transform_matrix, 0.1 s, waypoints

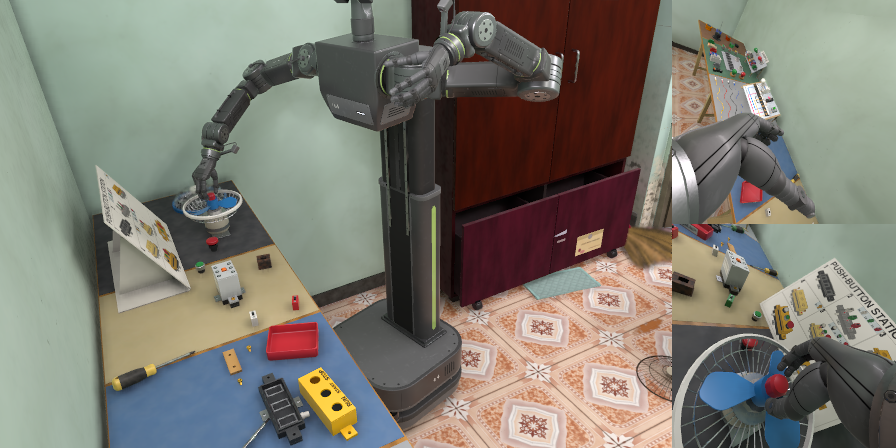R 457 -354 141, 0 0 -100, 92 39 0, 37, tips 12 14 104, 20 64 105, 5 65 105, -8 35 53, -18 33 49. L 356 436 615, 73 -65 -22, -57 -75 34, 81, tips 13 10 103, 18 -89 104, 3 -89 105, -11 -90 102, -24 -88 86. Base. Camera 1068 1196 891, -51 -71 -49, -78 62 -9
right matrix: -0.388 0.922 0.002 0.457 0.922 0.388 0.004 -0.354 0.003 0.003 -1.000 0.141; gripper: 0.037; thumb: 0.012 0.014 0.104; index: 0.020 0.064 0.105; middle: 0.005 0.065 0.105; ring: -0.008 0.035 0.053; little: -0.018 0.033 0.049
left matrix: 0.385 -0.568 0.727 0.356 0.126 -0.748 -0.651 0.436 0.914 0.342 -0.216 0.615; gripper: 0.081; thumb: 0.013 0.010 0.103; index: 0.018 -0.089 0.104; middle: 0.003 -0.089 0.105; ring: -0.011 -0.090 0.102; little: -0.024 -0.088 0.086
base: 0.000 0.000 0.000

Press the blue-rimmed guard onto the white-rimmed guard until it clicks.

right matrix: -0.379 0.926 0.003 0.454 0.926 0.379 0.004 -0.363 0.002 0.004 -1.000 0.164; gripper: 0.044; thumb: 0.012 0.008 0.104; index: 0.020 0.070 0.105; middle: 0.005 0.070 0.105; ring: -0.008 0.035 0.054; little: -0.017 0.033 0.049
left matrix: 0.384 -0.569 0.728 0.355 0.126 -0.748 -0.651 0.436 0.915 0.342 -0.216 0.615
